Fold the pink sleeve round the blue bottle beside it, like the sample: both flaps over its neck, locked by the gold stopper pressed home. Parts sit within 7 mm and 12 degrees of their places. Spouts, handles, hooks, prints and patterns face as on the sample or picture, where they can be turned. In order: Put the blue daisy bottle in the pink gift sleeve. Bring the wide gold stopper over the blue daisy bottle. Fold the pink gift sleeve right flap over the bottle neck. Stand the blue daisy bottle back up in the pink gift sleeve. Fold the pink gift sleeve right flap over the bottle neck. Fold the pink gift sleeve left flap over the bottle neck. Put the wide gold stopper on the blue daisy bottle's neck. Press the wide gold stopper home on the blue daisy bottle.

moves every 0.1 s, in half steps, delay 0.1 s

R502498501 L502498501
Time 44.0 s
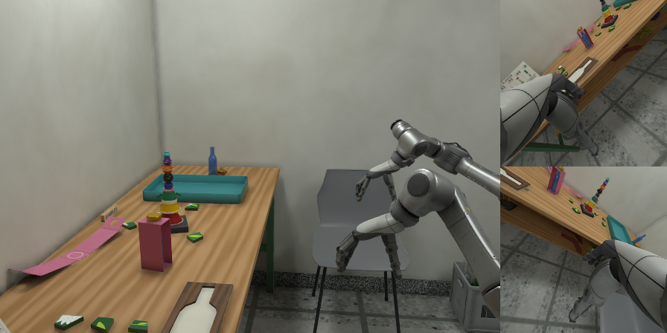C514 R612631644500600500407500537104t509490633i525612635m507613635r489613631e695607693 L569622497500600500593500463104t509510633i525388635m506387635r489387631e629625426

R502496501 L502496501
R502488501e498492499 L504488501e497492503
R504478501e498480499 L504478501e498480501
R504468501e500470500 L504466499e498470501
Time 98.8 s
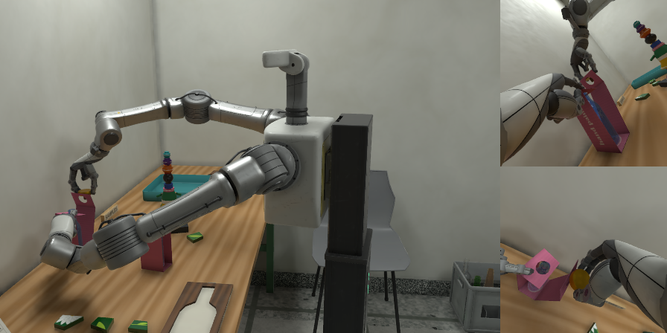C514 R355622646502600499404502527039t514522634i527578635m508578635r489547560e454553682 L354647610480560578518580443000t527415602i531381631m505456570r489460564e427607502

Rt498539486
Rt498539486
R502494494t498539486
R498488470501502502500t498539486i496479494
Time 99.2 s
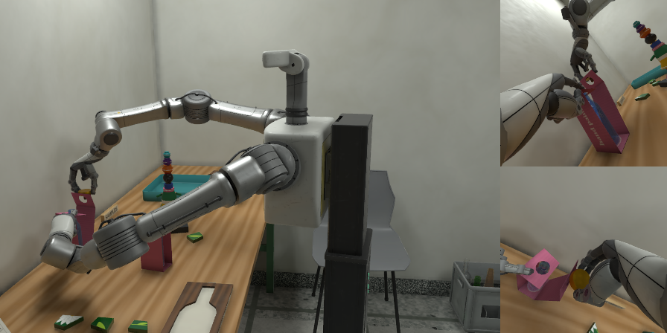C514 R355622647502600499404503527039t514522634i527578635m508578635r489547560e454553682 L354647610480560578518580443000t527415602i531381631m505456570r489460564e427607502

R494484446503506505500t498539486
R490488441503504505500t498539486
R488494449t498539486 Li500502500
R491502464t498539486
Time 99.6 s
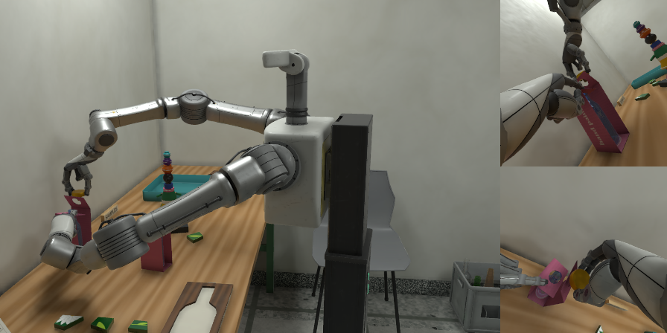C514 R352620636500600500404500529040t514522634i526578635m508578635r489547560e452552674 L354647610480560578518580443000t527415602i531381631m505456570r489460564e427607501

R494506476t498539486
R497508482t498539486
R499508483t498539486 Li500502501
R498508485t498539486 Li501501501
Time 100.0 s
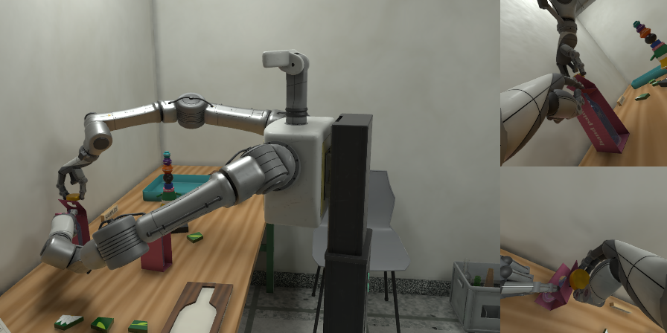C514 R351622630500600500404500529040t514522634i526578635m508578635r489547560e450555667 L354647610480560578518580443000t527415602i531382631m505456570r489460564e427607502

R499508487t498539486 Li500502501
R501508490t498539486 Li500501501
R502506494t498539486
R503504497t498539486 L503498503
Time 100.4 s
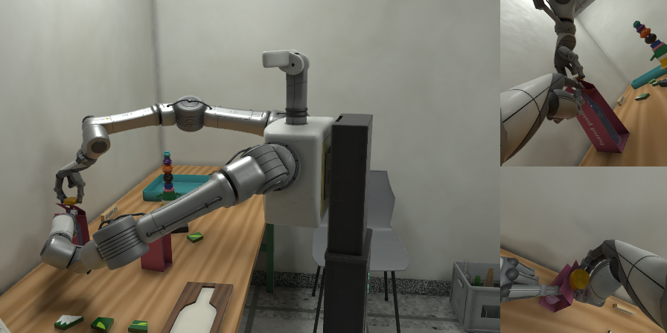C514 R350624627500600500404500529040t514522634i526578635m508578635r489547560e449557664 L354647610480560578518580443000t527415602i531382632m505456570r489460564e427607501

R504504501t498539486 Li500500499
R504506501t498539486 L503500503
R504508501t498539486
Rt498539486 Li500501501
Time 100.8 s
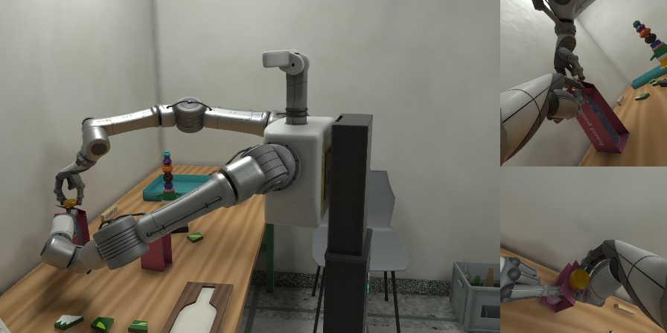C514 R349625627500600500404500529040t514522634i526578635m508578635r489547560e449558663 L354647610480560578518580443000t527415602i531382631m505456570r489460564e427607502

Rt498539486
Rt498539486 Li500501501
Rt498539486
Rt498539486
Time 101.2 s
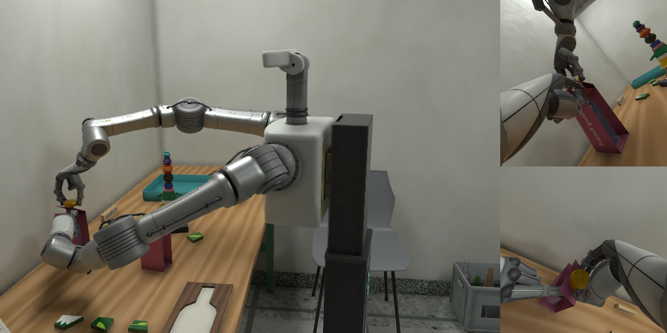C514 R349625627500600500404500529040t514522634i526578635m508578635r489547560e449558663 L354647610480560578518580443000t527415602i531381631m505456570r489460564e427607502

Rt498539486
Rt498539486 L505498505
Rt498539486 L504498507
Rt498539486 L504498507
R504498501t498539486 L504498507
R504496501t498539486
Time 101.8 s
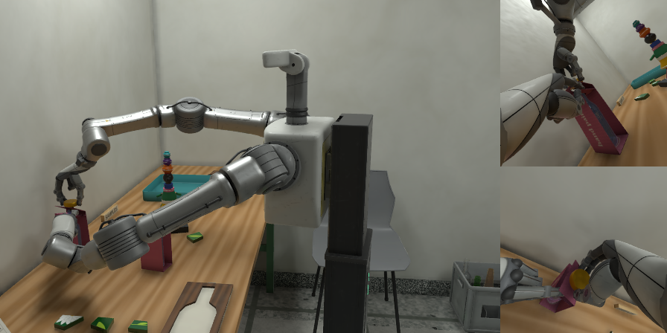C514 R349625627500600500404500529040t514522634i526578635m508578635r489547560e449558663 L355647611480560578518580443000t527415602i531382631m505456570r489460564e427607502

R504494501t498539486i498479494
R504494501t498539486
R504496499t498539486 L504496501
Rt498539486 Li500500499
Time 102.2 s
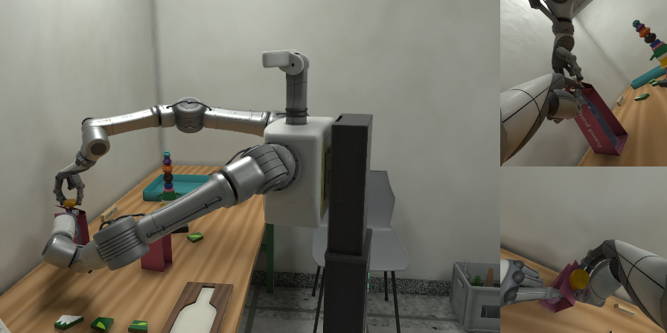C514 R349625627500600500404500529039t514522634i527578635m508578635r489547560e449558663 L355647612480560578518580443000t527415602i531382631m505456570r489460564e427608502

Rt498539486
Rt498539486i496479494
Rt498539486 Li500501501
Rt498539486 L502498501502502501500i500500501
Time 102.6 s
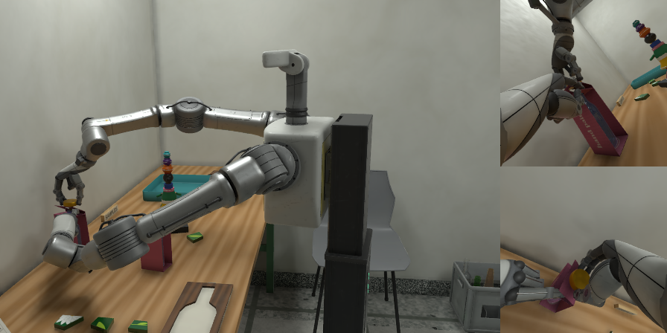C514 R349625627500600500404500529039t514522634i527578635m508578635r489547560e449558663 L355647612480560578518580443000t527415602i531382630m505456570r489460564e427608502

R504496501t498539486 L499502502508506502500i500501501
Rt498539486 L495504503512510503500i499500500
Rt498539486 L493506504515514504500
Rt498539486 L492504508513514504500
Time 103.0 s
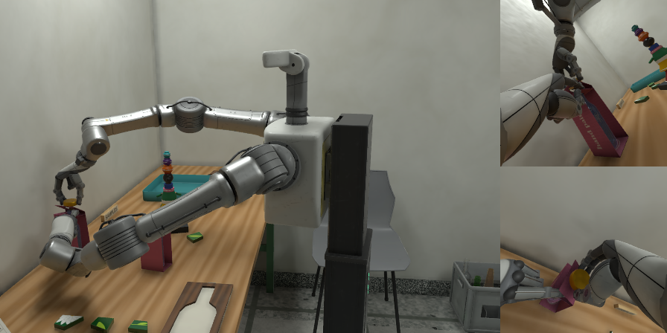C514 R349625627500600500404500529040t514522634i526578635m508578635r489547560e449558663 L354647612483556581514583446000t527415602i531381631m505456570r489460564e426609506

Rt498539486 L497504510508508502500i500501500
Rt498539486 L501500511
Rt498539486 L504498509
Rt499539486 L506498510
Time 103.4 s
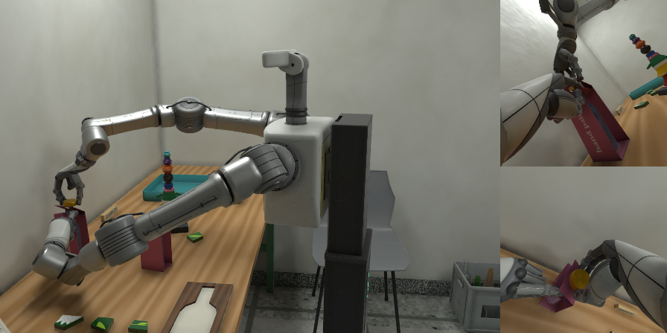C514 R349625627500600500404500529040t514522634i526578635m508578635r489547560e449558663 L353648613487550586510587451000t527415602i531381631m505456570r489460564e425611513

Rt499539486 L506500510t500500501
Rt499539486 L506500508
Rt499539486
Rt499539486 Li501500500
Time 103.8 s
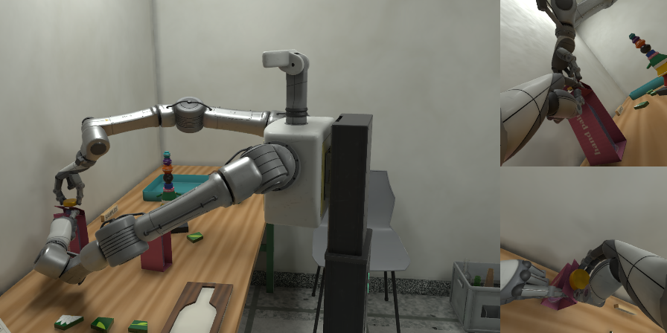C514 R349625627500600500404500529040t514522634i526578635m508578635r489547560e449558663 L353649615487550586510587451000t527415602i531382631m505456570r489460564e424611514

Rt499539486
Rt499539486
Rt499539486
R499496502500494500500t499539486
R498496501500490500500t499539486
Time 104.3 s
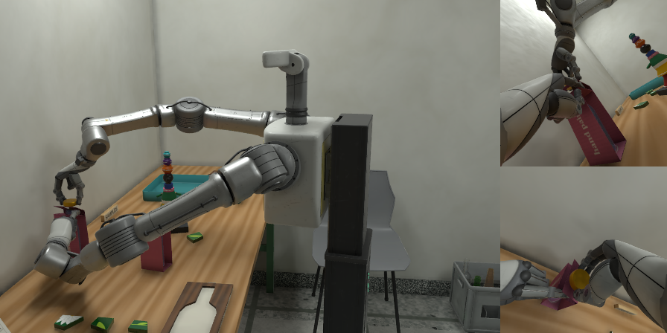C514 R349625627500600500404500528040t514522634i526578635m508578635r489547560e449558663 L353649615487550586510587451000t527415602i532381631m505456570r489460564e425611514

R498498501500488500500t499539486
R498500501500490500500t499539486
Rt499539486
R504496501499498502500t499539486
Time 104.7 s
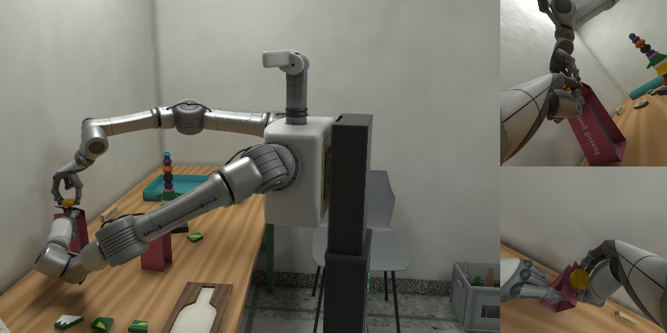C514 R348625627500600500402500521040t514522634i526578635m508578635r489547560e449559663 L353649615487550586510587451000t527415602i532381631m505456570r489460564e425611514

R504496501t499539486
Rt499539486 Li499500500
Rt499539486
Rt499539486
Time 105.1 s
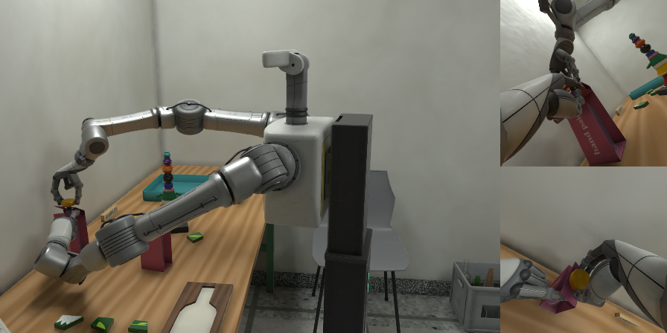C514 R348625627500600500402500520040t514522634i526578635m508578635r489547560e449559663 L353649615487550586510587451000t527415602i531381631m505456570r489460564e425611514

Rt499539486
R506498500t499539486
Rt499539486
R504500499t499539486
R504502501t499539486 L502498499
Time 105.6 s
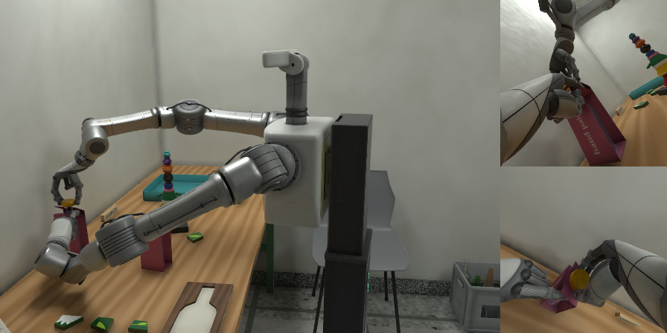C514 R348625627500600500402500520040t514522634i526578635m508578635r489547560e449559663 L353649615487550586510587451000t527415602i531381631m505456570r489460564e425611514

R504504501t499539486 L504498495
R506504502t499539486 L504498495
R506502502t499539486 L503496497i501501501
Rt499539486
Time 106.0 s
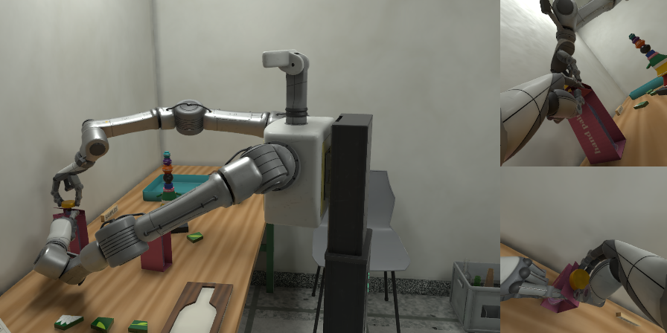C514 R348626626500600500402500520040t514522634i526578635m508578635r489547560e449560663 L353649614487550586510587451000t527415602i531381631m505456570r489460564e425611513

Rt499539486 L504498501
R504498501t499539486
Rt499539486
Rt499539486
Rt499539486 L505496495
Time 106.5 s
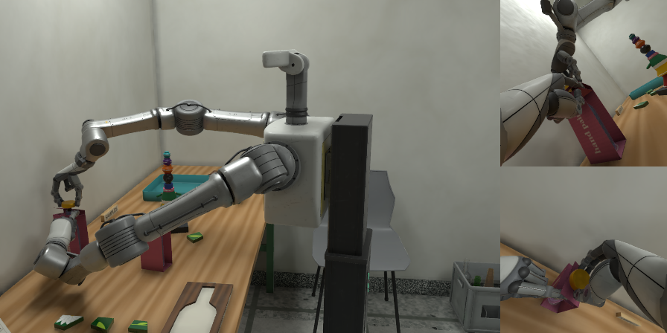C514 R348626626500600500402500520040t514522634i526578635m508578635r489547560e449560663 L353649614487550586510587451000t527415602i531381631m505456570r489460564e425611513

Rt500539486 L506492487
Rt500539486 L508490479i500501500
Rt500539486 L510488474i499501500
R504500501t500539486 L508488471e501488484
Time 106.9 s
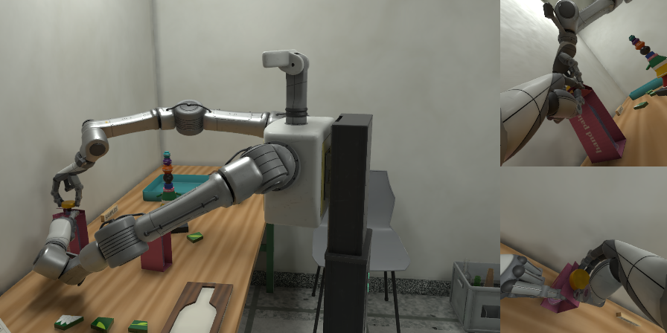C514 R348626626500600500402500520040t514522634i526578635m508578635r489547560e449560663 L354648611487550586510586451000t527415602i532381631m505456570r489460564e425610510

R504502501t500539486 L505486466i499501500e501486484
R504506501t500539486 L504486464e502488484
R505508504t500539486 L499486458e502490484
R505512504t500539486 L496484455i501499500e499488487
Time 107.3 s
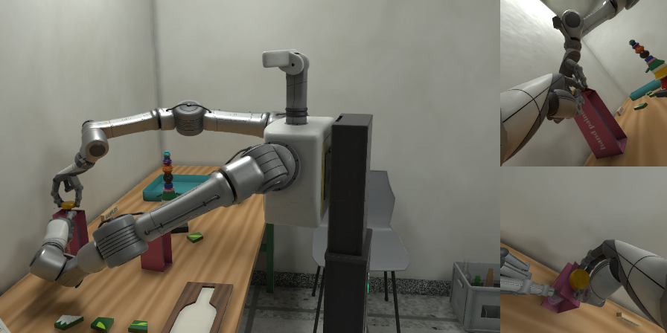C514 R348627626500600500402500520040t514522634i526578635m508578635r489547560e449561663 L354646604487550585510586451000t527415602i530382631m505456570r489460564e426607504

R503512503t500539486 L491482450
R504512501t500539486 L492484460
R504512501t500539486 L497490481
R506514502t500539486
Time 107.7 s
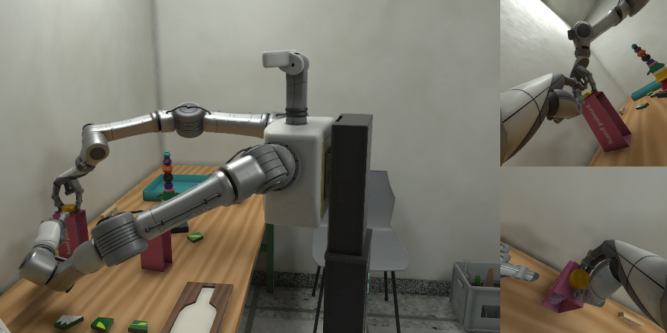C514 R348629626499600500402500521039t514522634i526578635m508578635r489547560e449562663 L352643594487550586510586451000t527415602i531381631m505456570r489460564e427604499

R506518502t500539486
R504522501t500539486
R504524501t500539486
R504524501t504539487m498481494
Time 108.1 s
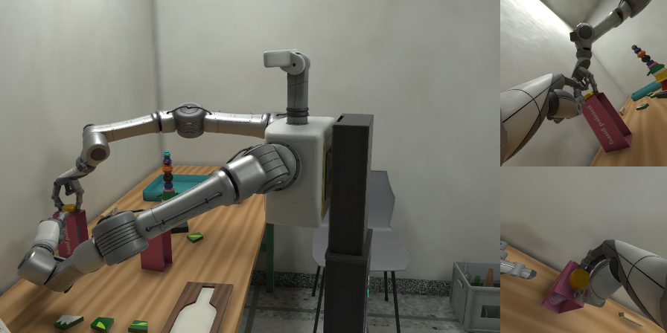C514 R348630626499600500402499521039t514522634i526577635m508577635r489547560e449563663 L353642594487550586510587451000t527415602i531381631m505456570r489460564e427604500

Rt504539487i497480495
Rt504539487m499482494
Rt504538486i497476493m500487495
Rt500513495i499488497m500492498
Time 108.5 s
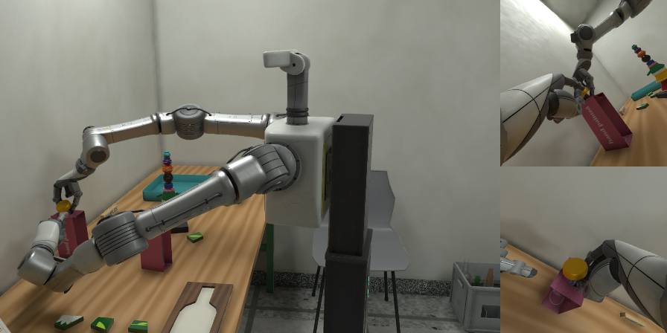C514 R347632626499600500402499520000t519551626i524563632m506560629r489547560e449564663 L352643594487550586510587451000t527415602i531381631m505456570r489460564e427604500

Rt499511496m500494499
Rt496479509i501510504m501511507r500498505
Rt496483508i501507503m501509506r500497511
Rt497488506i501502502m500503504
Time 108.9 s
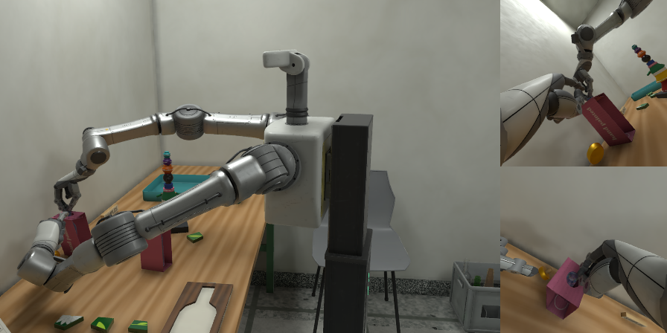C514 R348633626499600500402499521000t519551628i525562633m506557631r489546562e449564663 L352642594487550586510587451000t527415602i531381631m505456570r489460564e427604499

Rt500501502m500497501
Rt501504501i500495500m500496501
Rt501505500i500495500m500496500
Rt501505500i500495500m500495500
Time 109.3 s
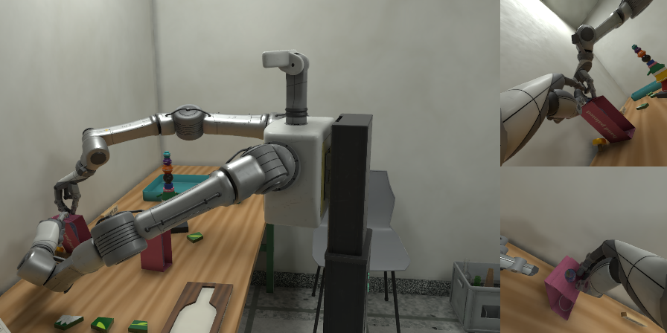C514 R348633626500600500402500520006t517540635i526564635m507561635r489544571e449564663 L352642594487550586510587451000t527415602i531381631m505456570r489460564e427604499

Rt501505500i500495500m500495500
Ri500495500m500497500
Rt500504498i499497499m500497498
Rt502518493i498491496m499491495r500500498
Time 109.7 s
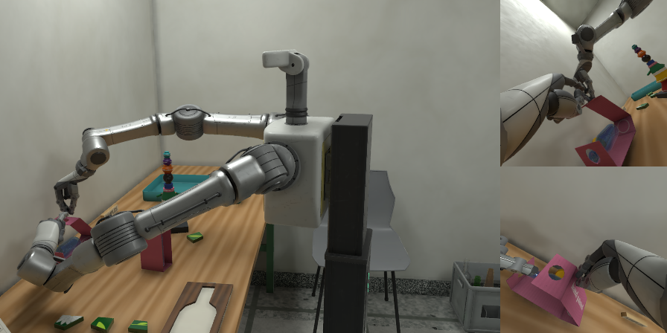C514 R348633626500600500402500521000t518545635i526558636m507555636r489544571e449564663 L352642594487550586510587451000t527415602i531381631m505456570r489460564e427604499

Rt504533484i496484493m498485491r500500497
Rt503528487i497487494m499487493r500500497
Rt503517493i498491497m499494497r500500497
Rt501504498i499494498m501504503r500500497
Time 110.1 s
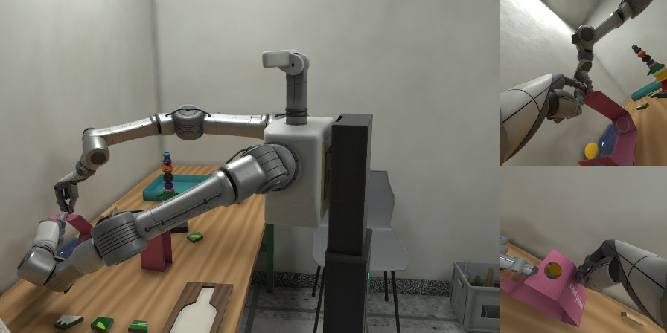C514 R348633626500600500402500520000t519552633i526559636m505546631r489544568e449564663 L352642594487550586510587451000t527415602i531381631m505456570r489460564e427604499

Rt499497500i499497499m502509505r500500497
Rt499496500i499498499r500500497
Rt500498500r500501498
R506496508m500505503 L502496492
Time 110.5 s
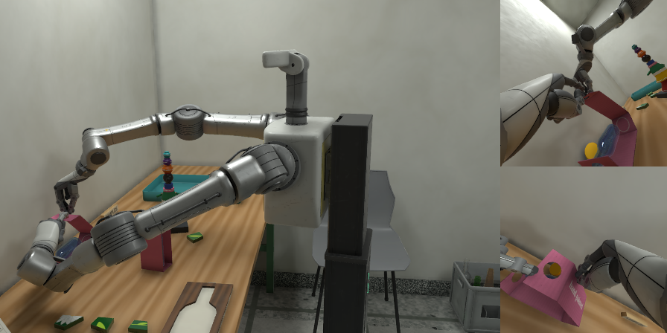C514 R348633626500600500402500520000t519550633i527559636m506548632r489544565e449564663 L352642594487550586510587451000t527415602i531381631m505456570r489460564e427604499

R510490522r500501501 L497490468
R510488522m500506503 L495490465
Rr500500501 L501494484
hold
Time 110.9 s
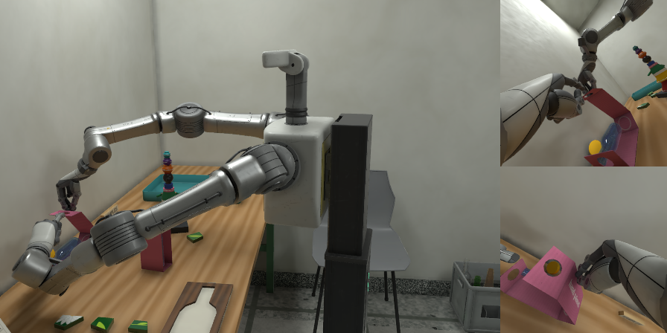C514 R349632629499600500402499520000t519550632i527559636m506548632r489545564e449563666 L351641589487550586510587451000t527415602i531381631m505456570r489460564e428603497

Rt500498500
R506496508t499497500i499499500m500507503r500500501 L500494485
R510490522t498490501i500504500m500513504r500499503 L494486455
R515482535t497483501i501510500m500516503r500499505 L494486448
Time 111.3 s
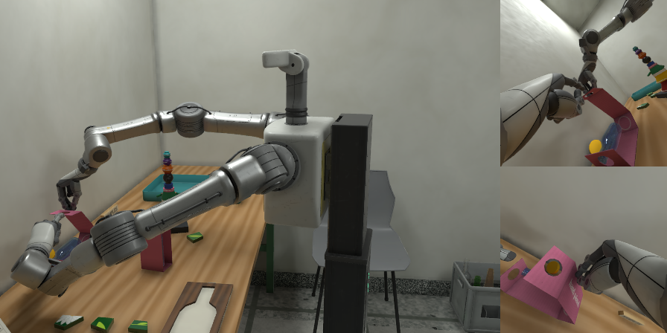C514 R349632630500600500402500520000t519549632i527560636m506549632r489545565e449562667 L351641587487550586510587451000t527415602i531381631m505456570r489460564e428602497

R517478544t497482501i500510500m500516502r500499505 L499492473
R520478555m500510500
R523482567t499496501 L503498503
R524480569
